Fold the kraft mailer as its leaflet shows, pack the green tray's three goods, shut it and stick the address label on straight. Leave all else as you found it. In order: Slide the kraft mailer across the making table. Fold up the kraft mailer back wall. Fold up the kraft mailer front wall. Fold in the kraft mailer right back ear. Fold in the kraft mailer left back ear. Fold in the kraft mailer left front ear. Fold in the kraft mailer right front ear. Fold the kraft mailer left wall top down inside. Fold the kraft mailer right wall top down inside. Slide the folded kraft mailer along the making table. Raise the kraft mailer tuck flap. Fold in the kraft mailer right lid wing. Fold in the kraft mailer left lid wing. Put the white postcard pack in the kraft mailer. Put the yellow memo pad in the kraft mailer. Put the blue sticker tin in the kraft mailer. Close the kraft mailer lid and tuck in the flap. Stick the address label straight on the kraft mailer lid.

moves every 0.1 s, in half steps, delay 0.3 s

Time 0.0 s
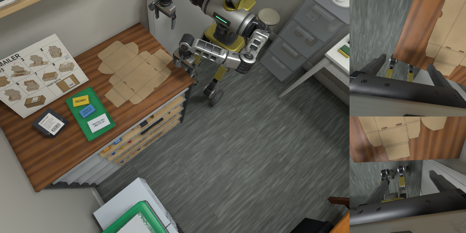C570 R499712473500600500423500564110e495653545 L526732408500600500423500564110e595683387

hold
B500500503
B498500510
B496500519
B495500529
R501500498 B494500538
L501500498 B492500547
B490499554
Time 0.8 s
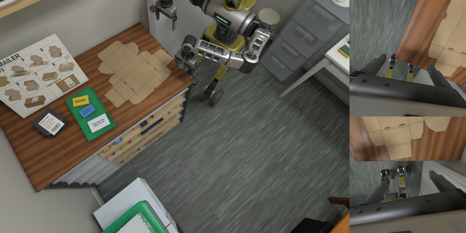C570 R501712470500600500421500561110e494653543 L530732406500600500421500561110e599683387

B489499561
R500500500 L500500500 B488499567
B488499573
B487499576
B487499579
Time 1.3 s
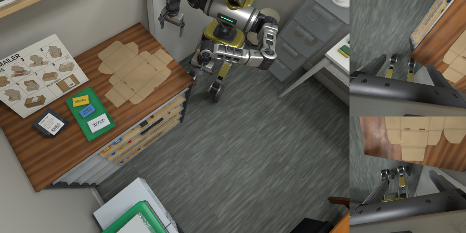C570 R510712455500600500410500544110e490653526 L552732398500600500410500544110e621683393

L502500501 B486499580
B486499581
B486499580
B487499577
R500500500 B487499574
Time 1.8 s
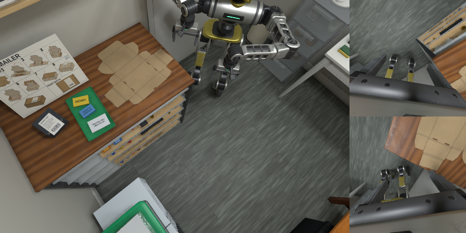C570 R529712437500600500401500516110e489653500 L586732395500600500401500516110e653683410

B488499570
B489500564
B490500558
L498500499 B491500551
B493499542
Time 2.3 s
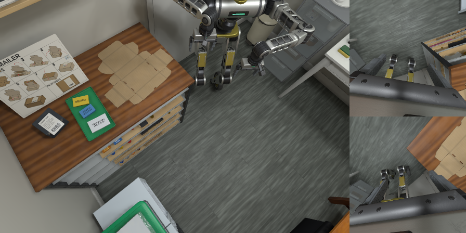C570 R552712427500600500401500488110e496653475 L618732402500600500401500488110e679683436

R497500500 B494499533
B496500524
B498500515
R500500500 L498500499
hold
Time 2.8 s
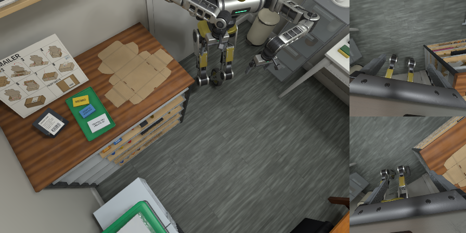C570 R566712423500600500404500471110e503653460 L635732410500600500404500472110e690683455

hold
hold
hold
R500496500 L500496500
R500484500e500484500 L500484500e500484500
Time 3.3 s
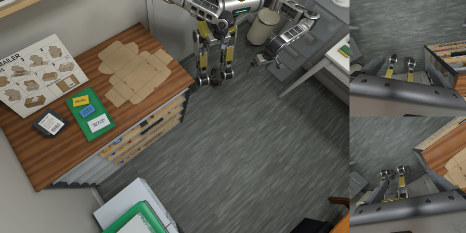C570 R567712423500600500405500470110e504653458 L637732411500600500405500470110e691683457

R500468500e500466500 L500468500e500468500
R500456500e500456500 L500456500e500456500
R500448500e502456501 L500450500e499454502
R500450500e502458501 L500450500e499454502
R500458500e500460500 L500456500e500458500
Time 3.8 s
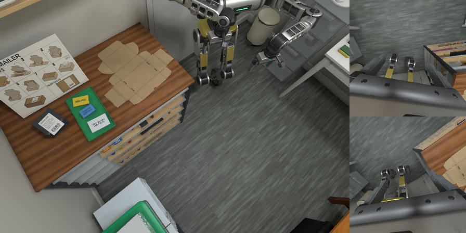C570 R567707423500600500405500470110e504649459 L637727411500600500405500470110e691680457

R500462500e500460500 L500462500e500460500
R500462500e500460500 L500462500e500462500
R500460500e500460500 L500460500e500462500
R500460500e500460500 L500460500e500460500
R500462500e500460500 L500462500e500460500
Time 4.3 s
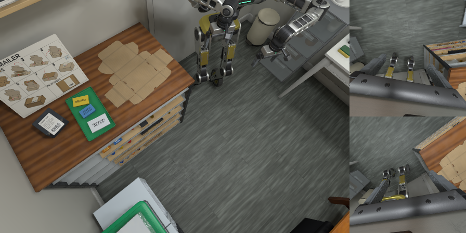C570 R567693423500600500405500470110e504636459 L637713411500600500405500470110e691666457

R500470500e500462497 L500470500e501464498
R500484500e498474496 L500484500e501476498
hold
hold
hold
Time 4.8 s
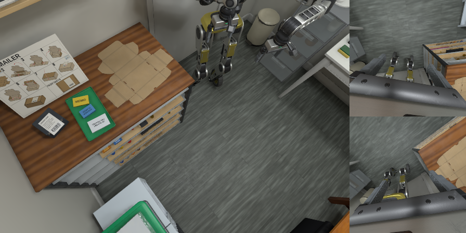C570 R567685423500600500405500470110e504627459 L637705411500600500405500470110e691657457

hold
hold
B502500499
B506500498
B512500497
B518500496
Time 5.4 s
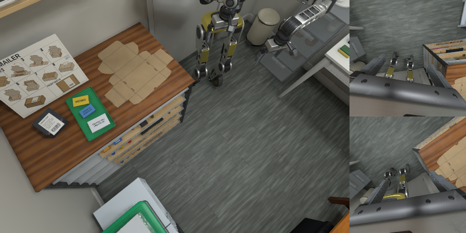C570 R567685423500600500405500470110e504626458 L637705411500600500405500470110e691656457

B525500495
B530500494
B536500492
B541499491
B546499490
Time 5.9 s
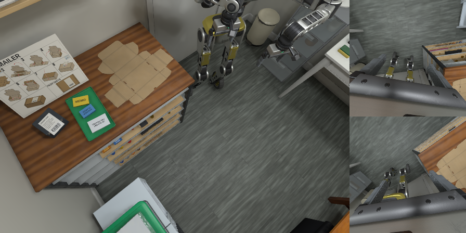C570 R569685413500600500404500472110e506626450 L638705400500600500404500472110e694656445

B550499489
B554500487
B558500487
B562499486
B565499485
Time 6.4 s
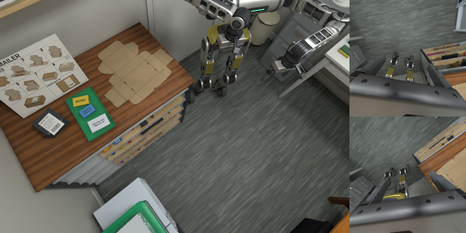C570 R571685393500600500403500475110e510626434 L640705377500600500403500475110e697656424

B568499485
B570499485
B571499484
B572499483
B573499483
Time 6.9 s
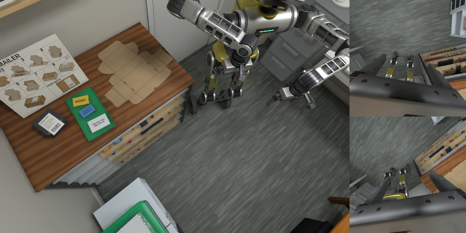C570 R574685361500600500402500480110e515626406 L642705341500600500402500480110e701656386

B573499484
B573499484
B572499484
B571499484
B569499484
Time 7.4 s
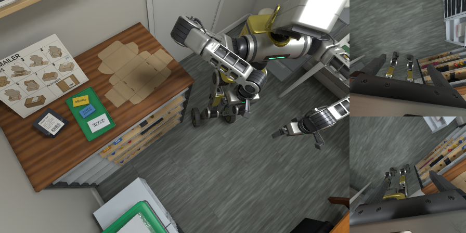C570 R575685324500600500401500486110e519626373 L642705301500600500401500487110e703656342

B566499485
B563499486
B560499487
B556499487
B552499488
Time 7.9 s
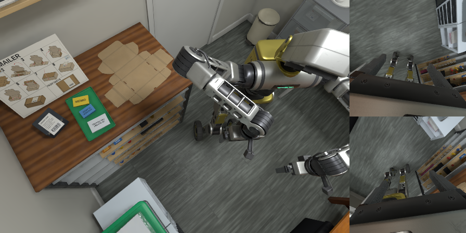C570 R574685290500600500400500492110e521626342 L639705262500600500400500492110e703656299

B548500489
B543500490
B538500492
B533500493
B527500494
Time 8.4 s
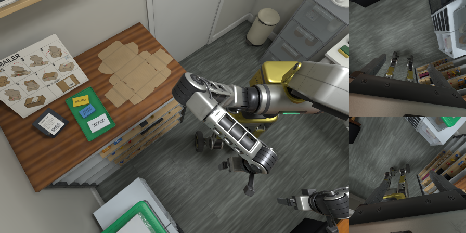C570 R572685262500600500400500497110e521626313 L635705231500600500400500497110e701656260

B521500495
B515500497
B509500498
hold
B501500497
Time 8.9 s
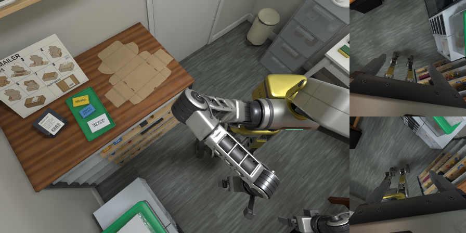C570 R570685250500600500400500499110e521626303 L633705218500600500400500499110e699656247

B501500493
B503500488
B504500483
B504500479
B505499474
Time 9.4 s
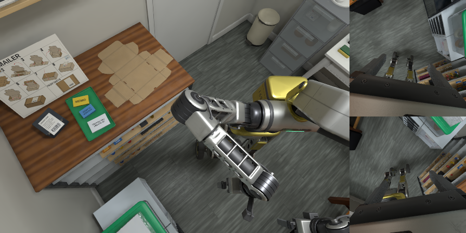C570 R569685249500600500400500501110e520626302 L631705216500600500400500501110e698656244

R499500502 B506499470
L497500500 B507500465
B508500461
B508500457
B509500453
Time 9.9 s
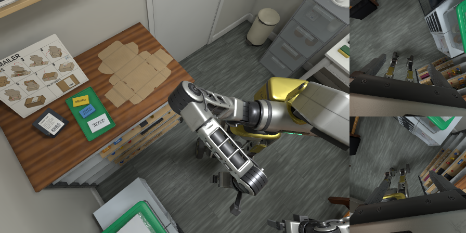C570 R561685253500600500401500510110e518626309 L620705214500600500401500511110e690656236

B510500448
B511499445
L498500499 B511499442
R499500502 B512499438
B512499434
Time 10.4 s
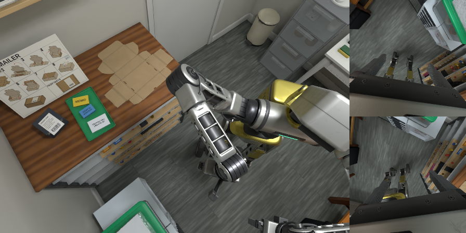C570 R549685262500600500404500528110e516626324 L600705213500600500404500528110e673656222

B513499432
B513499429
B514499426
B515499424
B515499422
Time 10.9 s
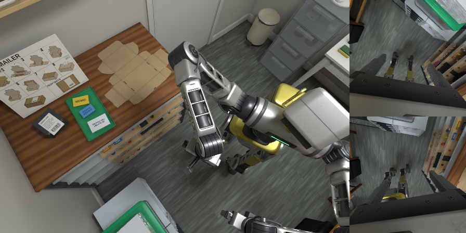C570 R534685277500600500414500550110e518626345 L571705217500600500414500551110e646656209

R500500500 B515499420
B516499418
B516499417
B516499415
B516499414
